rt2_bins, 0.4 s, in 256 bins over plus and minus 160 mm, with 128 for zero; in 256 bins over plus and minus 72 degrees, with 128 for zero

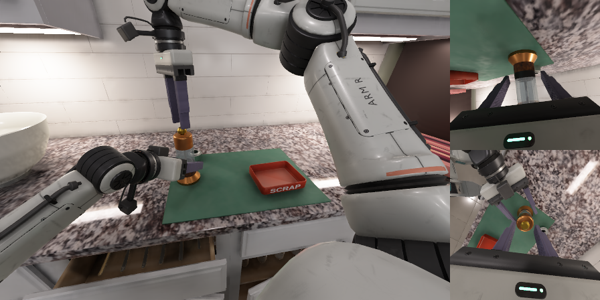R 520 -288 204, 0 0 -100, 98 -17 0, 50. L 519 -286 66, 39 -77 -50, 89 45 -1, 85. Base. Head -46 29. Camera 134 -65 349, 61 -63 -48, -72 -70 0

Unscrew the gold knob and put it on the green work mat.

0 129 127 112 128 129 125 155 130 125 127 128 128 128 87 128 128 128 128 128
